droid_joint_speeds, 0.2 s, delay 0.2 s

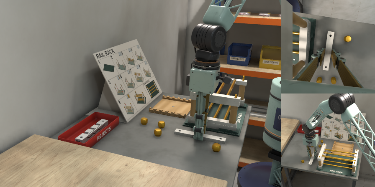R joints 7 40 103 0 38 62, 795 -94 826, -1 0 -100, 93 36 -1, 32. Torso joints 14. Base. Camera 1700 452 1316, -69 -65 -32, -69 72 3

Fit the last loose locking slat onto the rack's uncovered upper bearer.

[0.00, 0.00, 0.00, 0.00, 0.00, 0.00, 0.92, 0.000, 0.000, 0.000, 0.00]
